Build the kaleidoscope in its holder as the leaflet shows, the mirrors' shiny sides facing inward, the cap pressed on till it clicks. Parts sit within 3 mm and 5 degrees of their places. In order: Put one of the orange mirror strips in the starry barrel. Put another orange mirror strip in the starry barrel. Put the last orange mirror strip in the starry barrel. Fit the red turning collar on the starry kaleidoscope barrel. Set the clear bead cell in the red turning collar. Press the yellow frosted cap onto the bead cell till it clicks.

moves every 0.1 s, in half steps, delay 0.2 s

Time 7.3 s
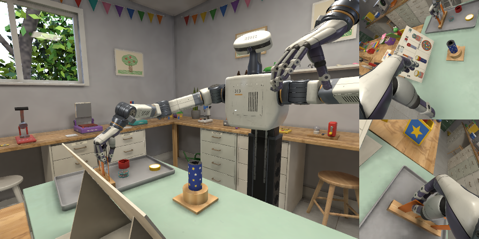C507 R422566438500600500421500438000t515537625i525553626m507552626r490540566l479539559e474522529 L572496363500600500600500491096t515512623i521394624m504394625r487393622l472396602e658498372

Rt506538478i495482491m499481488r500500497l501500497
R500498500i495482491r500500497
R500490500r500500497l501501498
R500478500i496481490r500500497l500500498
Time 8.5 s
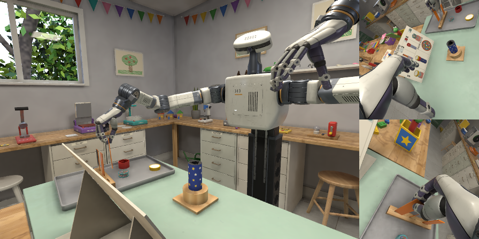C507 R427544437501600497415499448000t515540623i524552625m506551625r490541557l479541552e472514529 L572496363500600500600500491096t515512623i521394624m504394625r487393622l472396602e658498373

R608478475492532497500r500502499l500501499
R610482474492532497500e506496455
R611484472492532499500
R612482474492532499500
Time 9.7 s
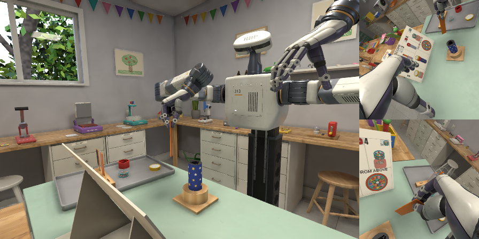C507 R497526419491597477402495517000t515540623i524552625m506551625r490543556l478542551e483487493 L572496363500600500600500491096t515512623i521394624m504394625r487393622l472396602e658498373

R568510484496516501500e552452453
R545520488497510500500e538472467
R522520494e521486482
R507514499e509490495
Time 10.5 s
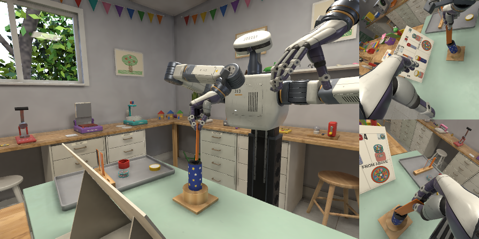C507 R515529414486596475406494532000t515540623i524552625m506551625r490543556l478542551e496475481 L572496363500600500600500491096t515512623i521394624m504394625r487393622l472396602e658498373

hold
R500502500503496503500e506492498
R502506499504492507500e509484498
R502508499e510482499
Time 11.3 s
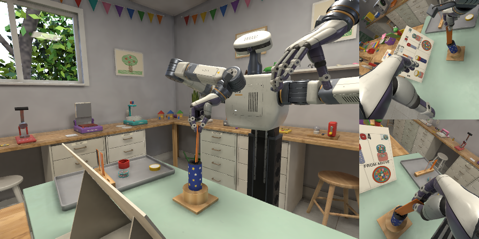C507 R516531414484596477405491529000t515540623i524552625m506551625r490543556l478542551e497472481 L572496363500600500600500491096t515512623i521394624m504394625r487393622l472396602e658498373

R507504499e511484498
R509500498502500499500
R507498499t504536479
R503498500504500499500
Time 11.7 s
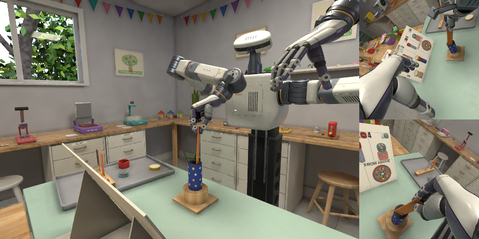C507 R517532414484596477405491529000t515540623i524552625m506551625r490543556l478542551e500468480 L572496363500600500600500491096t515512623i521394624m504394625r487393622l472396602e658498373

R501500502507498499500
R498500501507494499500
R498500501506492498500
R496500498507490496500
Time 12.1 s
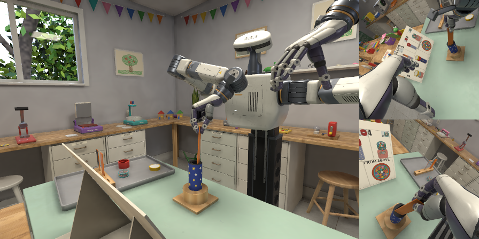C507 R517532414485597480404491526000t515540623i524552625m506551625r490543556l478542551e500468480 L572496363500600500600500491096t515512623i521394624m504394625r487393622l472396602e658498373

R495502494509488498500
R494504490509492498500
R495504488509498498500
R498504489509502498500
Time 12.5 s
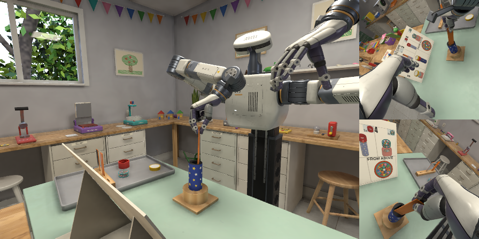C507 R516532414488598484402491519000t515540623i524552625m506551625r490543556l478542551e500468480 L572496363500600500600500491096t515512623i521394624m504394625r487393622l472396602e658498373

R498506489509506498500
R496506493507506499500
hold
R500500500
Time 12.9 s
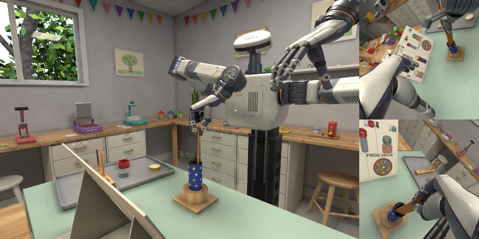C507 R516533411489599491403492521000t515540623i524552625m506551625r490543556l478542551e501470478 L572496363500600500600500491096t515512623i521394624m504394625r487393622l472396602e658498373

hold
hold
R498502491506504498500
R494506484510506496500e510520481
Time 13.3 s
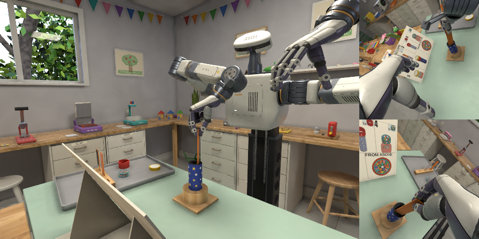C507 R516534411489599492403491522000t515540623i524552625m506551625r490543556l478542551e502470477 L572496363500600500600500491096t515512623i521394624m504394625r487393622l472396602e658498373

R494510484513504497500e509528479
R495512488511500498500e506530482
R498516491507500499500e501528489
R500520497e496528493
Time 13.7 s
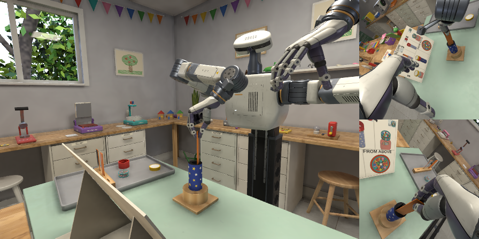C507 R515535409491600501403492524000t515540623i524552625m506551625r490543556l478542551e504475473 L572496363500600500600500491096t515512623i521394624m504394625r487393622l472396602e658498373

R500534500t504536480i495482491m498480487e490540495
R500550500500500500500e488556495
R499560498e489562494
R499564498
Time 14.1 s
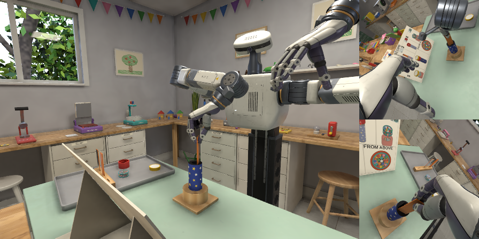C507 R515541409492600502403491524000t515540624i524551625m506551625r490543556l478542551e503480472 L572496363500600500600500491096t515512623i521394624m504394625r487393622l472396602e658498373

R499556498500500500500
R500546500e499538496
R500530500e496534501
R500518500e497528500 Le500498500
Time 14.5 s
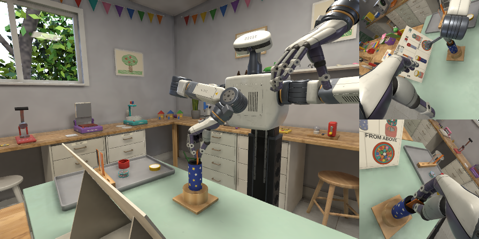C507 R514553408492600502403492524000t515540624i525551625m506551625r490543556l478542551e501491471 L572496363500600500600500491096t515512623i521394624m504394625r487393622l472396602e658498373

R500508500e497514503
Le500496500
hold
hold
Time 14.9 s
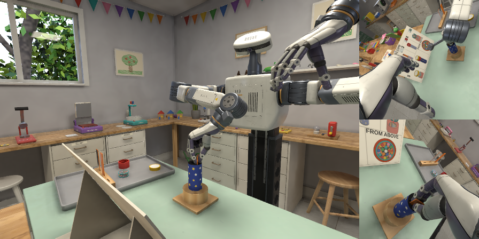C507 R515557408492600502403492524000t515540624i525551625m506551625r490543556l478542551e501497471 L572496363500600500600500491096t515512623i521394624m504394625r487393622l472396602e658498372

hold
hold
R499500498502500499500t501520492i497491496m499489494
R500498500t501500500i500499500m500499500
R500496500t500498500i500502500m500502500
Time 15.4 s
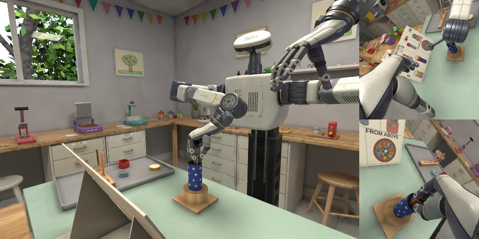C507 R515557408492600502403492524000t515540624i525551625m506551625r490543556l478542551e501497471 L572496363500600500600500491096t515512623i521394624m504394625r487393622l472396602e658498373

R500494500t499497500i500504500m499504500
R497482500t499491499i501512500m500512499r500499502l500499501
R493468504t499489500i500512500m499513499r500497504l501498505
R469458513500494500500t500494500i499508500m499509500r500499505l500499503e480452523
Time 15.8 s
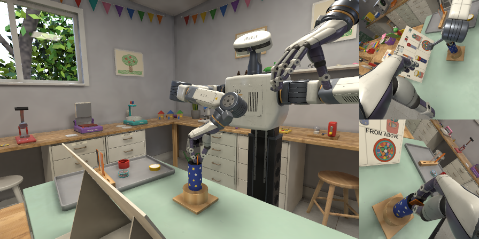C507 R514556408492600503403492524004t515536624i525555625m507555625r490543556l478542551e501496471 L572496363500600500600500491096t515512623i521394624m504394625r487393622l472396602e658498373

R443458523500488500500i498503500r500499503l501498505e466424546
R418472534499482498500r500500502l500500503e450436565
R404492541500478497500r500500502l500500502e436468582
R398502544500476497500m500499500r500500502l500500502e434486589
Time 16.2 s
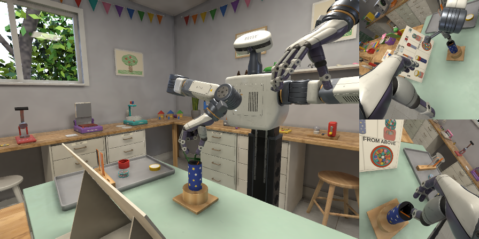C507 R506547411492600502402492518022t515528624i524565625m506566625r490541561l478540556e494484479 L572496363500600500600500491096t515512623i521394624m504394625r487393622l472396602e658498373

R398504544500476497500r500500502e441494588
R399502543500474497500r500500502e448496590
R399502543499474498500r500500502e451510596
R399502543499472498500r500500502l501499501
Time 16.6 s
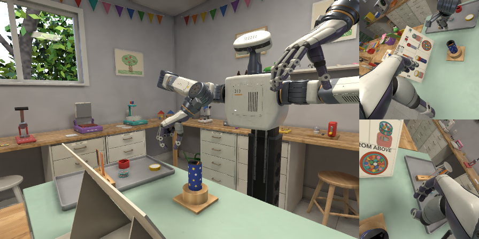C507 R487548420494600501400494503022t515528624i524565625m506565625r490541563l478540558e484482493 L572496363500600500600500491096t515512623i521394624m504394625r487393622l472396602e658498373

R398504544500472497500
R396502542500472497500r500499501
R398502541500472497500
R398502541499472498500e486508576
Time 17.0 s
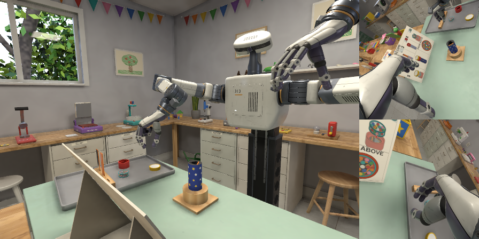C507 R466548429496600500402496482022t515528624i524565625m506565625r490541566l479539560e475484514 L572496363500600500600500491096t515512623i521394624m504394625r487393622l472396602e658498373

R399502543499474498500
R399502543502474499500
R398502541502474499500
R396504542500474500500
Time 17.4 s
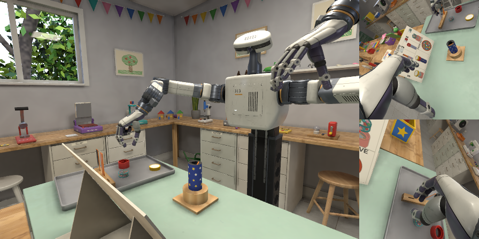C507 R444548438498600499407498463022t515528624i524565625m506565625r490540566l479539560e472487530 L572496363500600500600500491096t515512623i521394624m504394625r487393622l472396602e658498373

R399506543499476498500e498516528
R407516539499480498500e499516514
R420528533500484500500e498518501
R449536521501488502500e499522498
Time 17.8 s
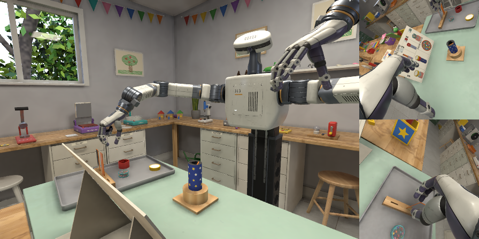C507 R423549447500600500416500446022t515528624i524565625m506565625r490540566l479539560e471491538 L572496363500600500600500491096t515512623i521394624m504394625r487393622l472396602e658498373

R477534510
R494520502500498500500
hold
hold
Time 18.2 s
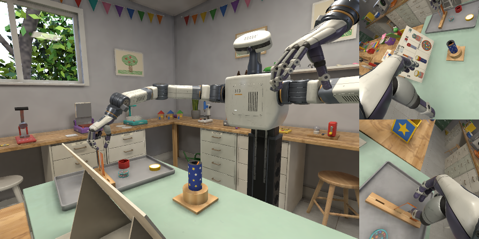C507 R411557452500600500421500439022t515528624i524565625m506565625r490540566l479539560e471495538 L572496363500600500600500491096t515512623i521394624m504394625r487393622l472396602e658498373

hold
R499512498
R499524498
R500534500
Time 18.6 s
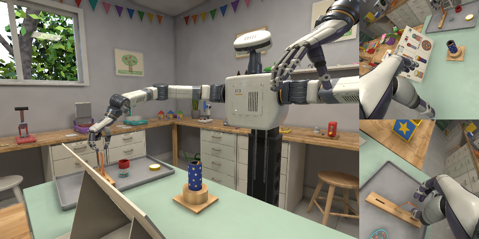C507 R411557452500600500421500439022t515528624i524565625m506565625r490540566l479539560e471495538 L572496363500600500600500491096t515512623i521394624m504394625r487393622l472396602e658498373

R500536500
R500532500
R500524500
R500512500
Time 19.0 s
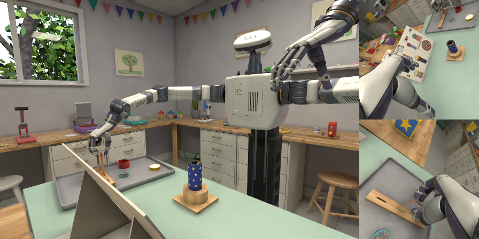C507 R411565452500600500421500439022t515528624i524565625m506565625r490540566l479539560e471499537 L572496363500600500600500491096t515512623i521394624m504394625r487393622l472396602e658498373

hold
hold
Rt500504500i500496500m500495500
hold
Ri500495500m500495500
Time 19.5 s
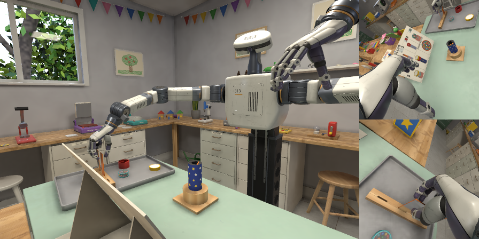C507 R411566452500600500421500439022t515528624i524565625m506565625r490540566l479539560e471500537 L572496363500600500600500491096t515512623i521394624m504394625r487393622l472396602e658498373

Rt500503500i500495500m500495500
Ri500495500m500495500
Rt500503500i500495500m500495500
Rt500503500i500495500m500495500
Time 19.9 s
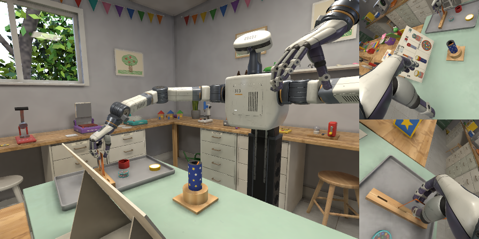C507 R411566452500600500421500439010t515533624i524559625m506558625r490540566l479539560e471500537 L572496363500600500600500491096t515512623i521394624m504394625r487393622l472396602e658498373

Rt500503500i500495500m500495500
Rt500503501i500495500
hold
Rt501514495i498493497m499493496r500501499l500501499
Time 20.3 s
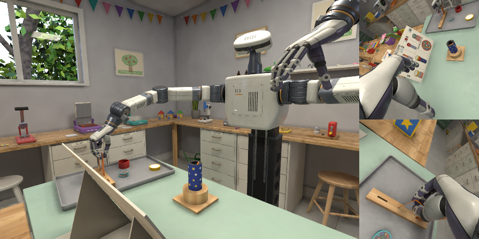C507 R411566452500600500421500439001t515536625i524552626m506552626r490540566l479539560e471500537 L572496363500600500600500491096t515512623i521394624m504394625r487393622l472396602e658498373

Rt503529486i496487493m499487492r500500497l500500497
R500500500t506538477i494482490m498481487l501500497
R500492500m500482488r500500497l501500497
R500480500t506537479i494481491m501481489r500500497l501501497
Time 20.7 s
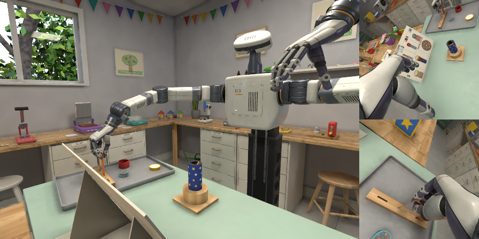C507 R411566452500600500421500439000t515539624i524550625m503550625r490540563l479539557e471500537 L572496363500600500600500491096t515512623i521394624m504394625r487393622l472396602e658498373

R500460500m499481488r500500497
R503442500500498500500i494481490r500500497l500500498e501472507
R507420496499498498500r500501497l500500498e504462510
R518412493497498497500
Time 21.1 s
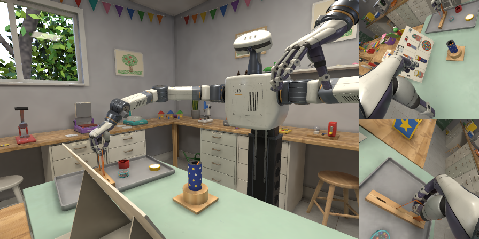C507 R411558451500600500421500438000t515539623i523551625m506550625r490540560l479540554e471496538 L572496363500600500600500491096t515512623i521394624m504394625r487393622l472396602e658498373

R541412483495498497500
R563426475495496497500t505537479m498482489r499501498l500501499
R582446466495496497500
R592466463495496497500e504478507
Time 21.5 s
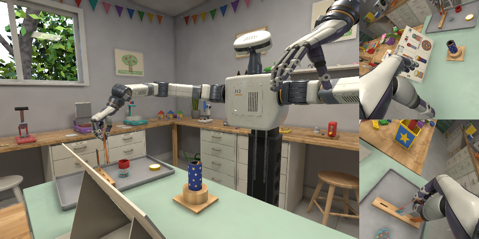C507 R419541448502600496422499437000t515539623i523551625m506550625r490541558l479540552e472489541 L572496363500600500600500491096t515512623i521394624m504394625r487393622l472396602e658498373

R598478460493496495500r500502499l500501499e503480500
R601480460493496495500e503482497
R601484460492494494500e502488493
R599482459492494494500
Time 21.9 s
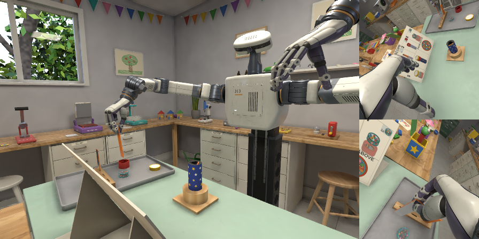C507 R437535441504600492424498435000t515539623i523551625m507550625r490542556l478541551e472486542 L572496363500600500600500491096t515512623i521394624m504394625r487393622l472396602e658498373

R598484460493496495500 L500500500
R598482460493496495500
R599482459492494494500e503482470
R599482459492494494500
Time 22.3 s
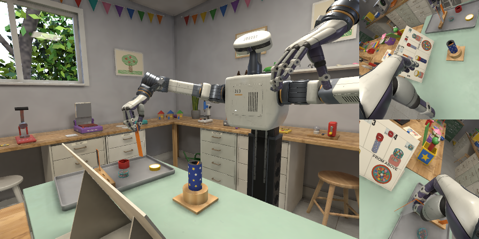C507 R458532432507599487426497433000t515539623i523551625m507550625r490543556l478542551e472484539 L572496363500600500600500491096t515512623i521394624m504394625r487393622l472396602e658498373

R601484460493496495500
R601484460493496495500
R598484460493496495500
R598484460495496494500e511482445
